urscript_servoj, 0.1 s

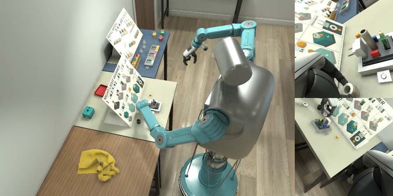R joints 76 84 -83 111 92 -56 -9, 390 -376 192, -21 -6 -98, 80 56 -20, 25, tips 15 19 124, 15 75 126, 6 43 74. L joints 43 11 -47 67 39 -54 -8, 548 48 28, 0 1 -100, -74 67 1, 10, tips 15 -30 124, 15 -66 125, 6 -44 69. Torso joints 415. Base. Camera -59 880 1419, 35 -53 -77, -87 -50 -6
servoj([1.3205, 1.4647, -1.4536, 1.9406, 1.6041, -0.9795, -0.1496]) # right
rq_move(190) # right
set_thumb([0.015, 0.019, 0.124]) # right
set_index([0.015, 0.075, 0.126]) # right
set_middle([0.006, 0.043, 0.074]) # right
servoj([0.7501, 0.1961, -0.8260, 1.1687, 0.6878, -0.9397, -0.1391]) # left
rq_move(230) # left
set_thumb([0.015, -0.030, 0.124]) # left
set_index([0.015, -0.066, 0.125]) # left
set_middle([0.006, -0.044, 0.069]) # left
set_torso([0.415])
set_base([0.000, 0.000, 0.0000])

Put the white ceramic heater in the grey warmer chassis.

rq_move(191) # right
set_index([0.015, 0.074, 0.125]) # right
servoj([0.7506, 0.1971, -0.8256, 1.1722, 0.6877, -0.9426, -0.1376]) # left
rq_move(255) # left
set_thumb([0.016, -0.038, 0.122]) # left
set_index([0.016, -0.057, 0.123]) # left
set_middle([0.006, -0.044, 0.066]) # left
